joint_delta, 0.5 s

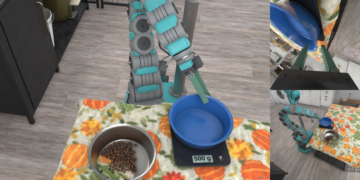R joints -22 -14 -4 33 39 18 -82, 290 228 832, 47 58 -67, -88 20 -44, 42. Torso joints 206. Camera 977 103 1587, -66 -11 -74, -16 99 0

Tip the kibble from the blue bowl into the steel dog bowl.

R672487568466404565517500
